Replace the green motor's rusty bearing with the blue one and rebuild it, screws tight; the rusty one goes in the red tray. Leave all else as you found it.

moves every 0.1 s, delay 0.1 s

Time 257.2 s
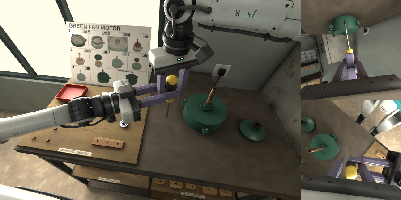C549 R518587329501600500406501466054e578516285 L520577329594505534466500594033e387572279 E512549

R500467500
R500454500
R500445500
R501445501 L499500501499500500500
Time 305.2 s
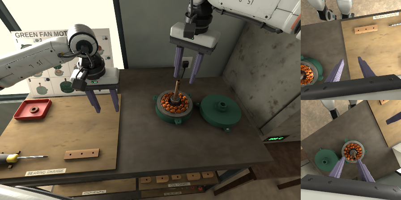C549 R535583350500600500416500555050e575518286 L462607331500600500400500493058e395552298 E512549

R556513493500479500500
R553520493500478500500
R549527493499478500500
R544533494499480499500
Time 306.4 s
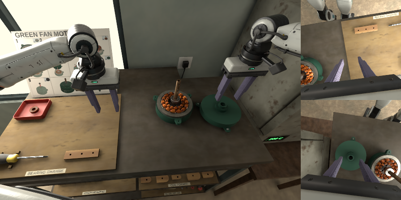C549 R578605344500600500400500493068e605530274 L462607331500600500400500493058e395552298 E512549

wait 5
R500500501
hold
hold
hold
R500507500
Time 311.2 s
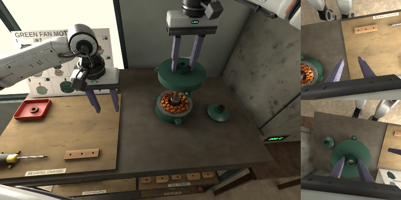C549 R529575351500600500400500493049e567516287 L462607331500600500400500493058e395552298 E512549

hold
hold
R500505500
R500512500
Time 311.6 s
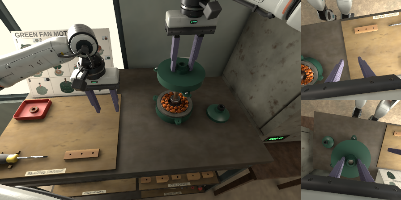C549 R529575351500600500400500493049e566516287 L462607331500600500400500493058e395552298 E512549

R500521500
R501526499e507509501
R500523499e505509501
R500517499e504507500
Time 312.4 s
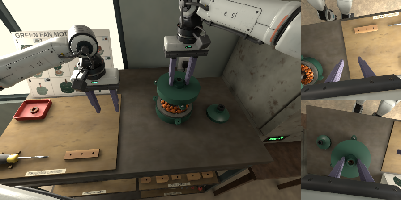C549 R529593351500600500400500493049e569524288 L462607331500600500400500493058e395552298 E512549

R500529500
R500530500
R500524499
R500516500
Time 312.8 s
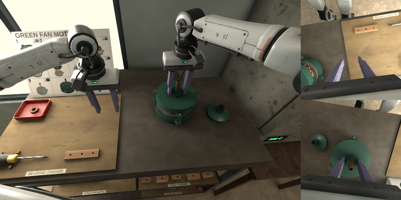C549 R529606351500600500400500493049e569530289 L462607331500600500400500493058e395552298 E512549

R500507500
hold
hold
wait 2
R500501499
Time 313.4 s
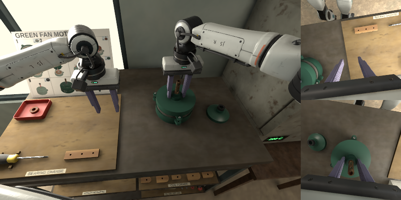C549 R529609351500600500400500493049e569532289 L462607331500600500400500493058e395552298 E512549

R500503499
R500503499
R500500500
hold
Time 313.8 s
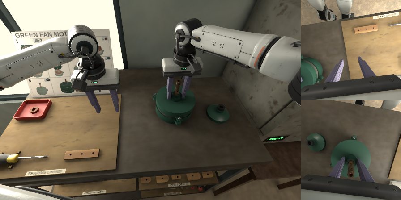C549 R529610351500600500400500493049e569533289 L462607331500600500400500493058e395552298 E512549

hold
R500500500
R499501500
R499503500
R500505500
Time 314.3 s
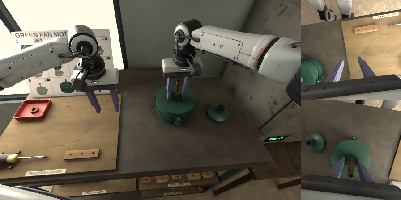C549 R528611351500600500400500493049e569534289 L462607331500600500400500493058e395552298 E512549

R500506500
R500505500
R500502500
hold
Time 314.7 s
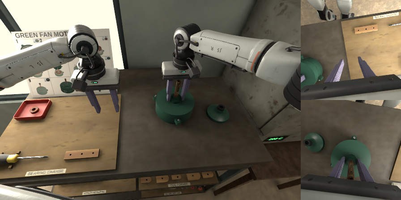C549 R528614351500600500400500493049e569535289 L462607331500600500400500493058e395552298 E512549

hold
R500500500500500500511 L493501498500496500500
R500499500 L483502497500491500500
R500493500 L468504494500483500500
R500483500500500500507 L456506492500475500500
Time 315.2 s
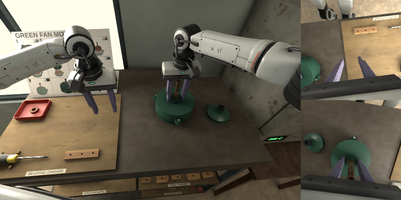C549 R528614351500600500400500493050e569535289 L457608331500600500401500484058e389552293 E512549

R501467503 L447506490500470500500
R502455507 L443507490500468500500
R502450510 L440507489500467500500
R503453512500500500500 L440507489500466500500
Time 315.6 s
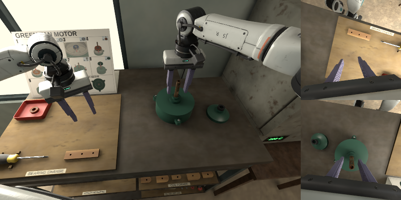C549 R529601353500600500400500493056e568529289 L436610327500600500415500447058e377548281 E512549

R502464509 L441507489500466500500
R501478506 L442507490500467500500
R501490503 L444506491500470500500
L450506491499473500500
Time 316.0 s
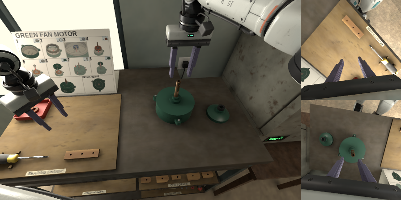C549 R530585357500600500400500493056e561522289 L410614323500600501452501412058e367537262 E512549

L464505493499480500500
L478503496500487501500
L490501499500494501500
L497500500
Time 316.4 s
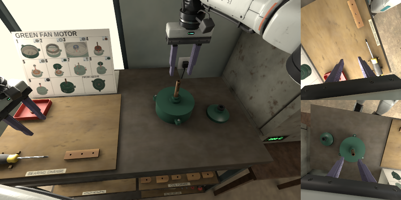C549 R530584357500600500400500493056e561522289 L394616320500600500482500402058e365530253 E512549

hold
hold
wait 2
L501500500
hold
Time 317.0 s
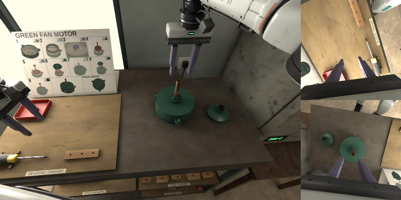C549 R530584357500600500400500493056e561522289 L393616320500600500483500401058e365530253 E512549

hold
hold
B500500505
B500500519
R499500500 L499500500 B500500537
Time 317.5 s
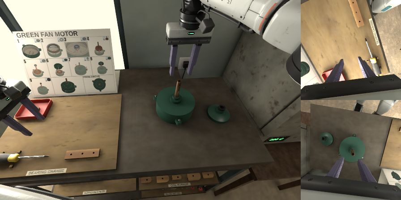C549 R530584357500600500400500493056e561522288 L394616320500600500483500401058e365530254 E512549

B500500551
R498500500 B500500557
R499500500 L499500499 B500500554
B500500544
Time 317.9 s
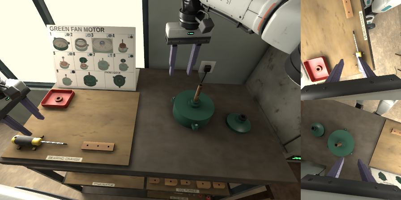C549 R530584357500600500400500493056e562522287 L393616320500600500483500401058e366530256 E512549

L501500500 B500500527
R501500500
R503500500 L502500501
hold
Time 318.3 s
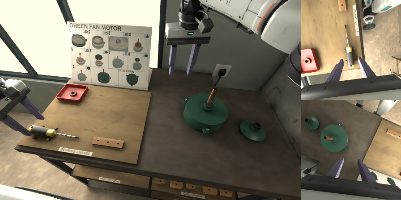C549 R530584357500600500400500493056e560522289 L394616320500600500483500401058e365530252 E512549

hold
hold
hold
hold
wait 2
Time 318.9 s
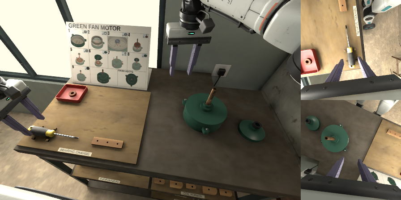C549 R530584357500600500400500493056e561522289 L394616320500600500483500401058e365530253 E512549

hold
L500505500
L500510500
L500517500500499500500
L500520500
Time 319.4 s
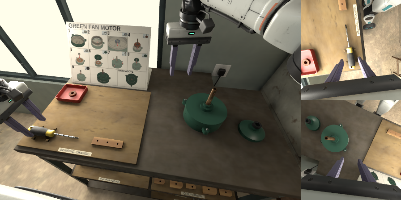C549 R530584357500600500400500493056e561522289 L394619320500600500483500401058e365530253 E512549

L500520499
L499518500
L500515500
L500511500
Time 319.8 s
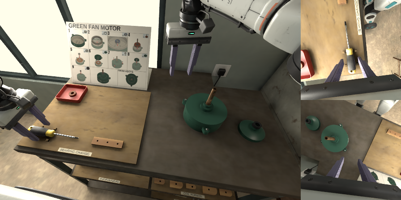C549 R530584357500600500400500493056e561522289 L393627320500600500484500401058e365532255 E512549

L500506500
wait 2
L500500500500500500460
L500500500500500500460
L500500500500500500460
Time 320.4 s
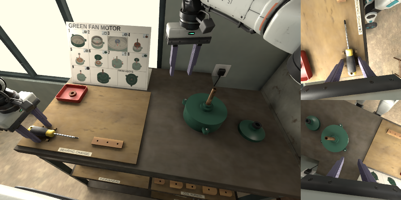C549 R530584357500600500400500493056e561522289 L393629320500600500484500401058e365533256 E512549

hold
L500499500500500500461
hold
hold
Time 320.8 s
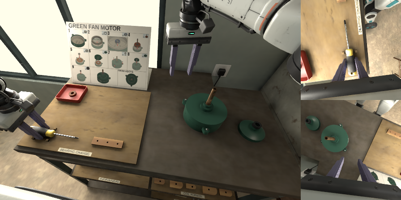C549 R530584357500600500400500493056e561522289 L393629320500600500484500401033e365533256 E512549

hold
L500500500
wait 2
R498495495500499500500 L500492501
R495489489500497500500 L501483502
R492478479500494500500 L505472508504503500500
R487469470500491500500 L511466517508508501500
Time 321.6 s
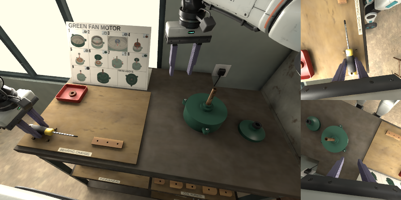C549 R529582355500600500400500491056e564520288 L394626320500600500484500401033e365532255 E512549

R484463463500490500500 L520466532515516502500
R483461461499489500500 L529471544522523502500
R483462462499489500500 L538475549525526502500
R485466466499490500500 L544477548526527502500
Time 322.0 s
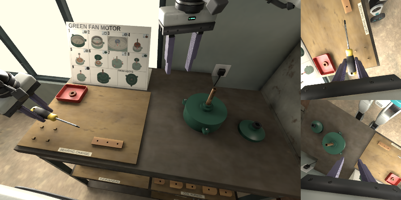C549 R523567340500600501403500477056e572511285 L402612333500598522462520410033e365531255 E512549

R489475475499493500500 L549478544527527502500
R493485484499496500500 L554480539526526502500
R497494492499498500500 L558481533526526502500
L562482528526526502500
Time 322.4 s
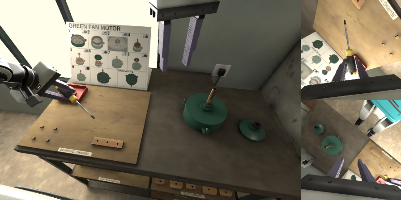C549 R518556329501600501406501466056e574505282 L423603352512583555431547445033e366535259 E512549

L565482519525526502500
L567482512525526502500
L568482505525526502500
L566484498523525502500
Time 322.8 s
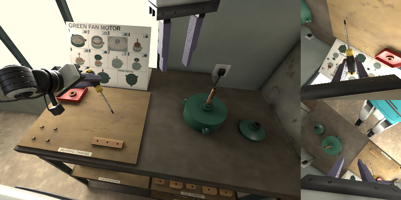C549 R517555328500600500406500466056e574504282 L450594361535558573417556495033e369542266 E512549

L553487494518520502500
L538491492514514501500e508525504
L531493491511512501500e507530498
L529494491510511501500e509530498
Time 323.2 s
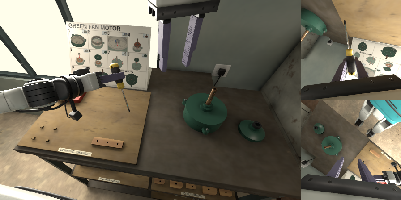C549 R517556328500600500406500466056e574504282 L474588359556538573420549536033e372552270 E512549

L538491487514514501500e512532499
R500500500 L551487479519519501500e516535502
L557486470522523502500e518531505
L557486463523524502500e518524508
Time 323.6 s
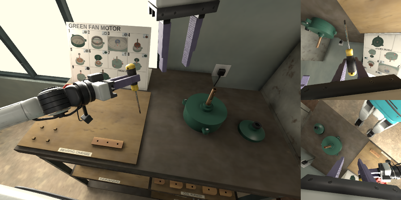C549 R517556328500600500406500466056e574504282 L491584353571524566430537562033e378566270 E512549

L552487460522522502500e516514511
L546488460520520502500e513504516
L536491466515517502500e509496518
L523494477510512501500
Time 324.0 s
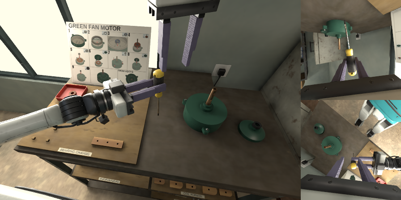C549 R517555328500600500406500466056e574504282 L513579336589508545455510589033e385574275 E512549

L512497488506507501500
hold
hold
L500500500
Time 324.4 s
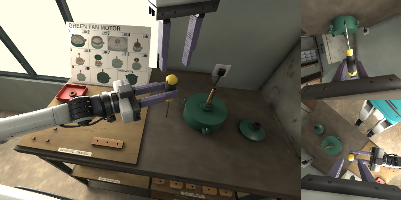C549 R517555328500600500406500466056e574504282 L520577330594506534466500594033e387571279 E512549

hold
R500504500
R500511501
R500522501
R500532501
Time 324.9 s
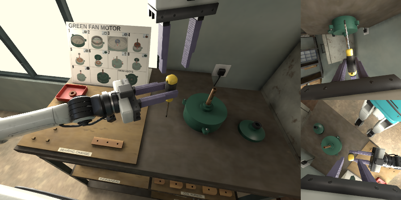C549 R517558329500600500406500465056e574505282 L520577330594506535465500594033e387572279 E512549

R500536501500500501500
R500537500
R500536500e505514503
R500536500
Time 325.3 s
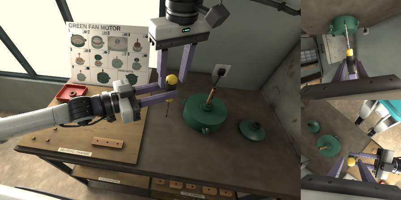C549 R517572329500600500406500465056e577513284 L520577330594506535465500594033e387572279 E512549

R500529500
R500521499
R500512500
R500505500
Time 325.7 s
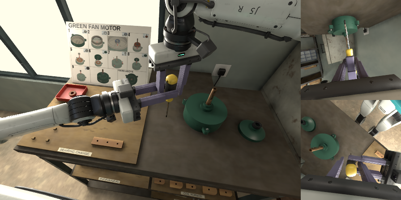C549 R517586329500600500406500465056e579518285 L520577330594506535465500594033e387571279 E512549

hold
R500499500500500500460
R500500500500500500460
R500500500500500500460
hold
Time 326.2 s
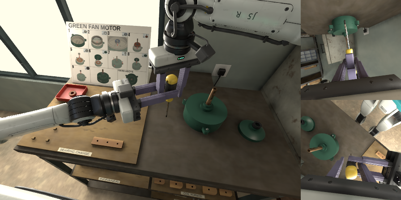C549 R517586329500600500406500465056e579519285 L520577330594506535465500594033e387571279 E512549

R500500500500500500460
R500500500500500500470
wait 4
L500500500500500500527
hold
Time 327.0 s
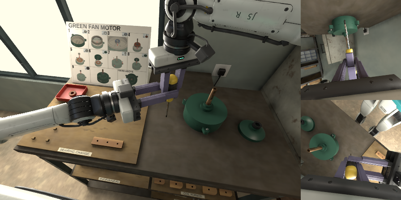C549 R517586329499600500406500465029e579519285 L520577330594506535465500594033e387571279 E512549

hold
hold
hold
R500499500
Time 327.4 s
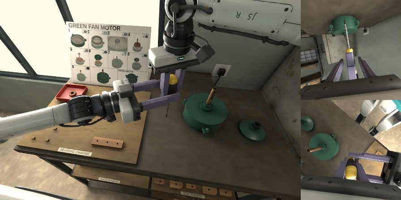C549 R517587329499600500406500465029e579519285 L520577330594506535465500594060e387571279 E512549

L498500499
L492500497
L485499494
L477498491
R501499501 L472498489
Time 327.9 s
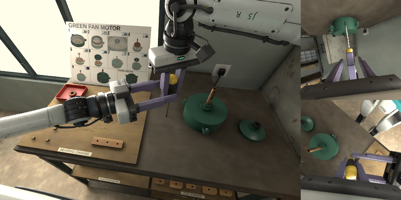C549 R517586329499600500406499465029e579519285 L517577328594506535465500594060e384569277 E512549

R504498508500501500500 L476498490
R508496517500503500500 L484499493
R514493528500505500500 L492499498
R520491536500506499500
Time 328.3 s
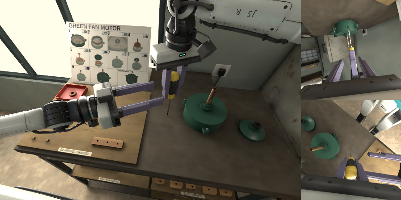C549 R519585332499600500405499467029e578519286 L507576325594506535465500594060e376562270 E512549

R524491538500506499500 L500500500
R529494535501507499500
R535497530501507500500
R538501523501507500500
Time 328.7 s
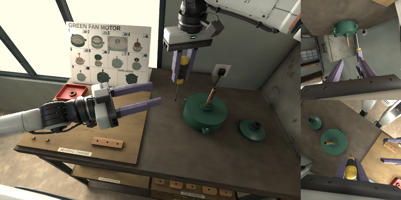C549 R529582348500600499403500477029e573519287 L506576324594506535465500594060e375562269 E512549

R528507515501506499500
R515513508501504499500
R505515503500503499500
R502513501500502500500
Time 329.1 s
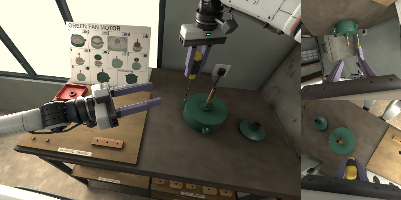C549 R541585355500600500401500485029e573522287 L506576324594506535465500594060e375562269 E512549

R500508500
hold
hold
hold
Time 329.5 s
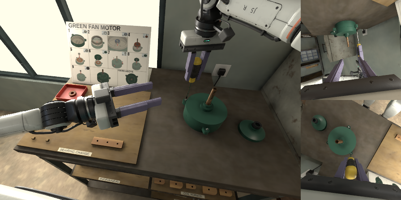C549 R542589355500600500401500487029e574524287 L506576324594506535465500594060e375562270 E512549

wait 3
R500501500
R500503500
R500506500
R500508500500505500500
R500506500501525500500
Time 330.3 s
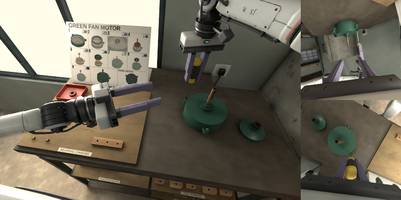C549 R542590355500600500401500487029e574524287 L506576324594506535465500594060e375562270 E512549

R501504500500547500500
R501503500500558500500
R501503500500560500500
R501503500500560500500
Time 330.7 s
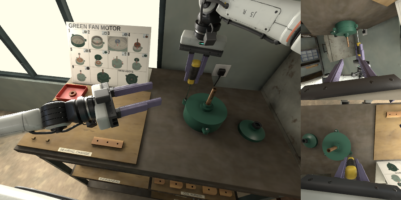C549 R541591355499600501410499544029e575524287 L506576324594506535465500594060e375562270 E512549

R501503500499560500500e497496500
R500503500499560499500
R500503500500559499500
R501503500500559499500
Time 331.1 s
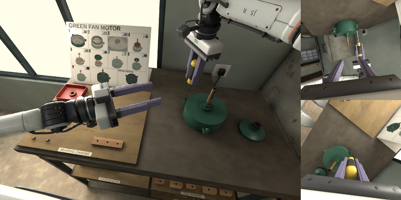C549 R541591355500600501478499598029e574523287 L506576324594506535465500594060e375562270 E512549

R501503500500556500500
R501503500500536500500
hold
hold
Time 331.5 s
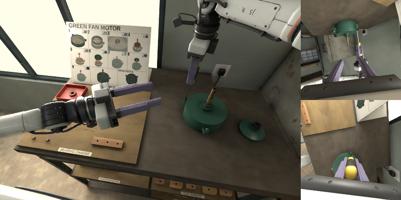C549 R541591355500600500549499587029e574522287 L506576324594506535465500594060e375562270 E512549

hold
R501502500500525500500
R501502500500550500500
R501502500499559500500
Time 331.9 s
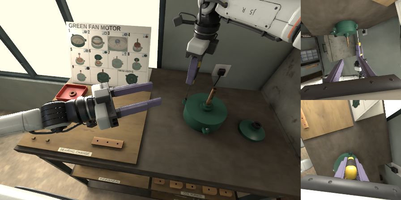C549 R541591355500600501562499578029e574522287 L506576324594506535465500594060e375562270 E512549

R500502500499560500500
R500502499500560499500
R500502499500560499500
R501502500500560500500
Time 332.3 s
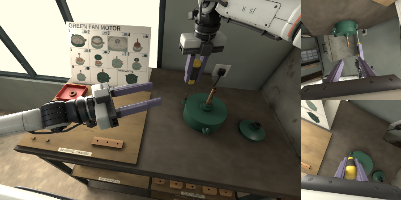C549 R541591355500600500600500501029e573521287 L506576324594506535465500594060e375562270 E512549

R501502500499560500500e496496500
R500502500499560500500
R500502500500560499500
R500502500500559499500
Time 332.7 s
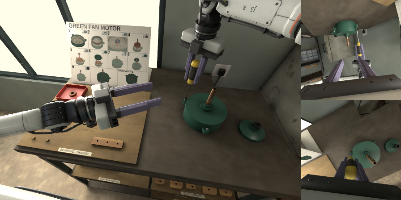C549 R542591355499600500563500422029e573520287 L506576324594506535465500594060e375562270 E512549

R500502500500559500500
R500502500500560500500
R500502500500556500500
R500502500499535500500
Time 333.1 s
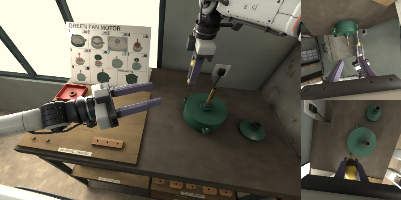C549 R541591355499600500469500405029e573518287 L506576324594506535465500594060e375562270 E512549

R500502500499513500500
R500502500
R500502500500500499500
R500501500
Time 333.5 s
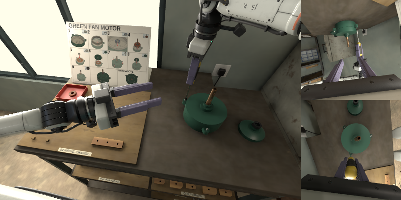C549 R541591355499600500450499413029e573518287 L506576324594506535465500594060e375562270 E512549

R500498500
R500494500500496500500
R500494500500475500500
R499497500500453500500
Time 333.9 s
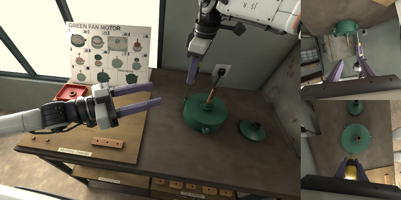C549 R541590355499600500456500410029e572517286 L506576324594506535465500594060e375562269 E512549

R499500500500443500500
R500500501500441500500
R501500500500441500500
R500500500501441500500
